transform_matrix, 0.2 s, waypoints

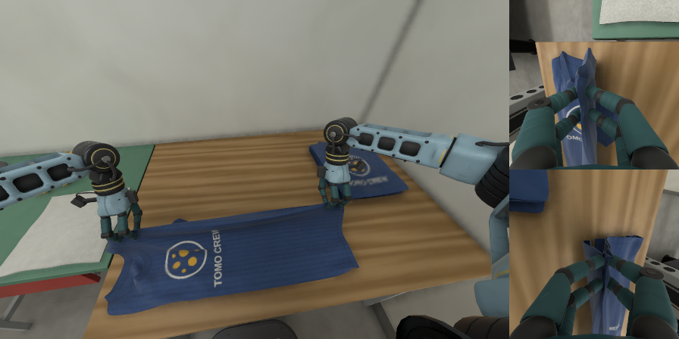R 426 -296 100, -36 -1 -93, -93 -2 36, 1, tips 18 6 127, 19 24 130, -19 23 129, -19 6 126. L 409 296 100, -36 1 -93, 93 3 -36, 0, tips 19 -5 128, 19 -21 130, -19 -19 129, -19 -2 127. Base. Camera 134 -12 576, 69 -10 -71, -14 -99 0
right matrix: 0.025 -0.932 -0.362 0.426 -1.000 -0.024 -0.005 -0.296 -0.004 0.362 -0.932 0.100; gripper: 0.001; thumb: 0.018 0.006 0.127; index: 0.019 0.024 0.130; middle: -0.019 0.023 0.129; ring: -0.019 0.006 0.126
left matrix: -0.024 0.934 -0.355 0.409 1.000 0.027 0.005 0.296 0.015 -0.355 -0.935 0.100; gripper: 0.000; thumb: 0.019 -0.005 0.128; index: 0.019 -0.021 0.130; middle: -0.019 -0.019 0.129; ring: -0.019 -0.002 0.127
base: 0.000 0.000 0.000

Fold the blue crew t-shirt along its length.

right matrix: 0.025 -0.932 -0.363 0.430 -1.000 -0.025 -0.005 -0.297 -0.004 0.363 -0.932 0.097; gripper: 0.000; thumb: 0.019 0.021 0.117; index: 0.019 -0.006 0.116; middle: -0.019 -0.006 0.117; ring: -0.019 0.028 0.109
left matrix: -0.024 0.932 -0.361 0.412 1.000 0.026 0.002 0.296 0.011 -0.361 -0.933 0.098; thumb: 0.018 -0.020 0.118; index: 0.019 0.009 0.115; middle: -0.019 0.009 0.115; ring: -0.019 -0.024 0.110
